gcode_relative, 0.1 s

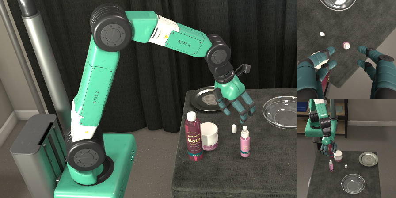R 517 179 191, 25 10 -96, 68 -73 10, 50, tips 18 -33 146, 18 33 146, -18 33 146, -18 -33 146. Camera 521 -832 1001, -22 78 -58, 97 17 -15

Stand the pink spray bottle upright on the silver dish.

G91 G1 X4.5 Y0.5 Z-6.7 A1.6 B0.3 C-5.2 S50.0
